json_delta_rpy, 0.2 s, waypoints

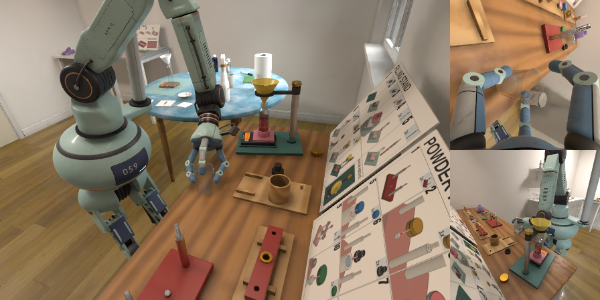R 404 -4 54, 40 -72 -57, -58 -68 45, 66, tips 0 -34 146, 45 26 147, -32 19 147. Base. Camera 766 -400 463, -50 69 -53, 83 56 -6

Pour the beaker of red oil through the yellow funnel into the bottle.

{"arm": {"position": {"x": -0.4, "y": -0.8, "z": 0.1}, "rotation": {"roll": 0.1, "pitch": 0.0, "yaw": 0.0}, "grip": 0.36, "thumb": {"thumb_x": 0.0, "thumb_y": 10.5, "thumb_z": -2.8}, "index": {"index_x": 0.2, "index_y": 0.6, "index_z": -0.2}, "middle": {"middle_x": 9.7, "middle_y": -13.5, "middle_z": -4.1}}, "base": {"forward": 0.1, "left": 0.0, "turn_left": 0.0}}
